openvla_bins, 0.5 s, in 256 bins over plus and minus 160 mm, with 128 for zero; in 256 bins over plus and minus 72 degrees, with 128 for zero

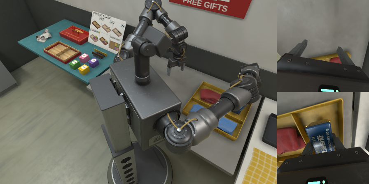R 647 81 1135, 4 68 74, 79 43 -43, 56. L 257 -142 1218, 4 67 74, 90 -35 27, 100. Base. Camera 979, -4 -67 -74

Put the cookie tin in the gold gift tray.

128 138 140 128 128 128 106 128 128 128 128 128 128 231 128 128 128
